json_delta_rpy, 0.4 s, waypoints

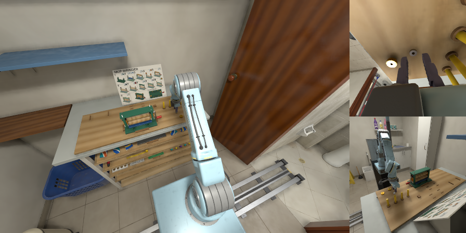R 660 -99 907, -1 -1 -100, 100 1 -1, 28. Base. Camera 16 156 1544, 65 -25 -72, -35 -94 0

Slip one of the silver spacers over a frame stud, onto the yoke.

{"arm": {"position": {"x": 2.8, "y": -6.1, "z": -27.4}, "rotation": {"roll": 0.0, "pitch": -0.1, "yaw": 0.0}}, "base": {"forward": 0.0, "left": 0.1, "turn_left": 0.0}}
